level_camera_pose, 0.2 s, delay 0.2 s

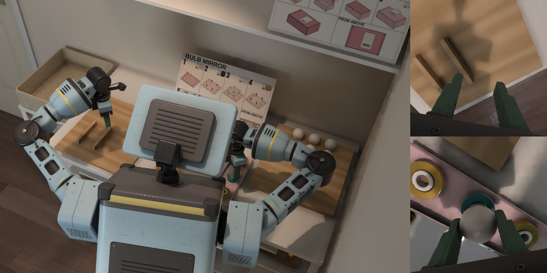R 142 1398 1110, 1 100 -1, 31 -1 -95, 44. L -359 1297 1275, 0 100 1, 35 1 -94, 43. Base. Camera 1470, 2 74 68, 100 -2 0
R535849527501600499531499405044 L410824569500600501535501406043 B500500500

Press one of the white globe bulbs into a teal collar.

R535853527501600499531499405034
